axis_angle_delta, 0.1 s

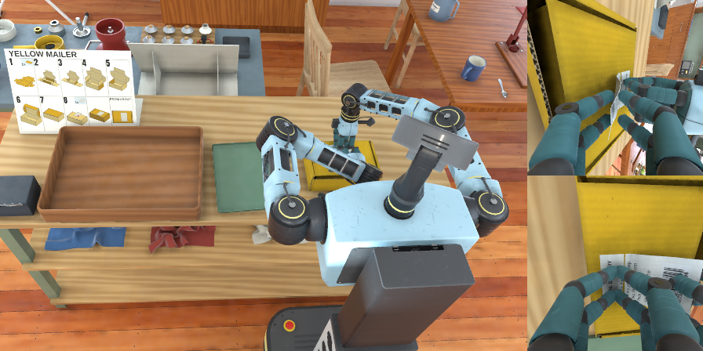R 546 -38 94, -7 0 -100, -100 0 7, 0, tips 19 -3 129, 19 7 131, -19 4 131, -19 -5 130. L 472 -37 112, 80 1 -60, 60 1 80, 4, tips 19 12 130, 19 -9 130, -19 -11 131, -19 12 130. Base. Camera -469 398 1275, 60 -10 -79, -8 -99 7

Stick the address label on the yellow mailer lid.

right position: -0.1 0.0 -0.6; rotation: -0.93 0.34 0.15 0.5; thumb: 0.0 2.5 -1.7; index: 0.0 -3.7 -3.0; middle: 0.0 -3.7 -3.2; ring: 0.0 3.6 -2.9
left position: -1.3 0.0 0.2; rotation: -0.40 0.25 -0.88 0.2; gripper: 1.5; thumb: 0.0 0.4 0.1; index: 0.0 -0.6 0.1; middle: 0.0 -0.9 -0.1; ring: 0.0 0.5 0.1
base: 0.0 0.0 0.0
